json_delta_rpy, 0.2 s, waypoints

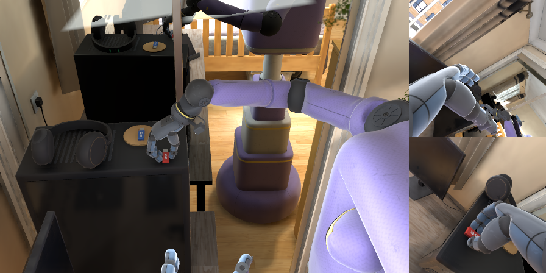R 521 -432 1323, -1 0 -100, 100 6 -1, 16, tips 16 22 106, 26 54 106, 7 54 106. L 425 63 1542, -11 -99 13, -98 12 13, 83, tips 17 11 104, 26 -92 107, 7 -92 107. Camera 444 391 2008, -3 -80 -61, -100 3 1

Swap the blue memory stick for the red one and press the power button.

{"right": {"position": {"x": 0.9, "y": 0.0, "z": 0.3}, "rotation": {"roll": 0.0, "pitch": -0.1, "yaw": 0.0}, "grip": 0.00, "thumb": {"thumb_x": 1.0, "thumb_y": 4.6, "thumb_z": -1.2}, "index": {"index_x": 0.0, "index_y": -2.0, "index_z": -0.1}, "middle": {"middle_x": 0.0, "middle_y": -0.1, "middle_z": -0.1}}, "left": {"position": {"x": 0.6, "y": -0.3, "z": -0.1}, "rotation": {"roll": 0.0, "pitch": -0.1, "yaw": 0.0}}}
